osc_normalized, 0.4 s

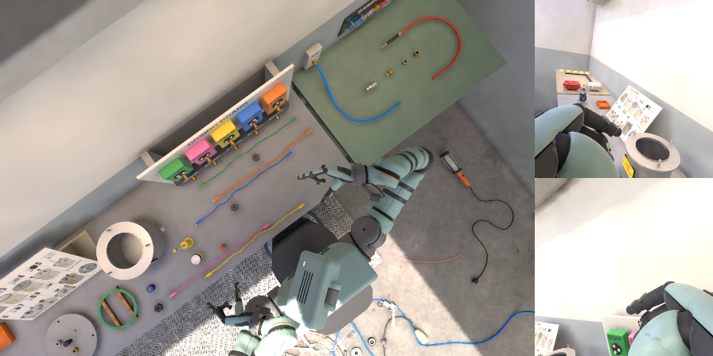R 350 -148 514, -3 91 -41, 94 16 29, 61, tips 13 -11 103, 13 89 104, 5 37 62. L 250 249 450, 85 0 -53, -5 -100 -8, 61, tips 13 11 103, 13 -88 104, 5 -37 62. Base. Camera 404 -44 1323, 6 -3 -100, -60 -80 -1

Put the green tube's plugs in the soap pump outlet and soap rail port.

[0.006, 0.032, 0.011, -0.004, 0.000, -0.004, -0.51, 0.000, 0.000, 0.000, 0.000, 0.000, 0.000, 0.000, 0.000, 0.000, -0.002, 0.032, -0.004, -0.005, 0.001, 0.001, -0.50, 0.000, 0.000, 0.000, 0.000, 0.000, 0.000, 0.000, 0.000, 0.000, 0.024, 0.245, -0.001]
